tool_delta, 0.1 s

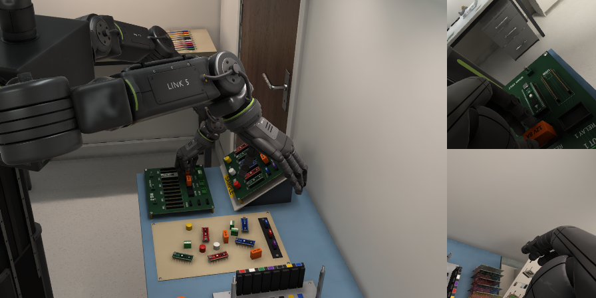R 96 517 728, 0 100 0, 97 0 -24, 81, tips 13 -10 103, 18 89 104, 3 90 105, -11 90 102, -24 88 86. L -86 962 1384, 2 100 1, 97 -2 26, 11, tips 12 -27 105, 21 -50 106, 5 -52 106, -8 -35 50, -18 -33 45. Base. Camera 1020, 2 54 84, 100 -3 0

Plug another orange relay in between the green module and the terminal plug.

R500500500500500500500 L452515484489501478503t500503500i499499499m500499499r500499499l500500499 B500500500
